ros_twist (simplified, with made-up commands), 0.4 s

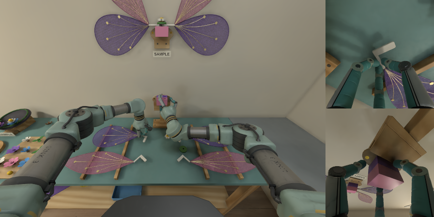R 714 -9 242, 96 23 18, -22 97 -10, 71, tips 0 -44 146, 38 22 147, -38 22 146. L 618 138 30, 0 0 -100, -98 19 0, 1, tips 0 12 146, 6 -5 145, -4 -5 146. Base. Head 0 34. Camera 116 0 596, 82 0 -57, 0 -100 0

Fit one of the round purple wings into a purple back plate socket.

right_twist: {linear: {x: -0.072, y: -0.019, z: -0.015}, angular: {x: 0.07, y: 0.11, z: 0.00}}
right_gripper: {position: 0.043}
right_thumb: {thumb_x: 0.000, thumb_y: 0.039, thumb_z: 0.000}
right_index: {index_x: -0.034, index_y: -0.019, index_z: -0.002}
right_middle: {middle_x: 0.032, middle_y: -0.021, middle_z: 0.000}
left_twist: {linear: {x: -0.001, y: -0.002, z: 0.098}, angular: {x: 0.02, y: -0.11, z: 0.00}}
left_gripper: {position: 0.024}
left_thumb: {thumb_x: 0.000, thumb_y: 0.000, thumb_z: 0.000}
left_index: {index_x: 0.000, index_y: 0.000, index_z: 0.000}
left_middle: {middle_x: 0.000, middle_y: 0.000, middle_z: 0.000}
cmd_vel: {linear: {x: 0.000, y: 0.000}, angular: {z: 0.000}}
head: {pan: 0.00, tilt: 0.00}
